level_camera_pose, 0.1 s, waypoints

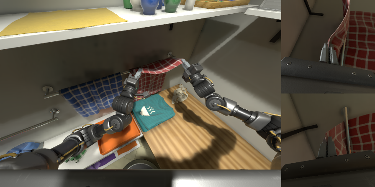R 261 306 529, -34 -24 91, -11 97 21, 2. L -3 305 427, 36 -21 91, -5 97 24, 2. Base. Head 0 49. Camera 808, 0 75 66, 100 0 0
R565576382466476591489597521002 L499576357536479591495597524002 B500500500 E500500

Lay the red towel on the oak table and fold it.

R567564379466475590488597522000 L500564357534479592494597524000 E497502
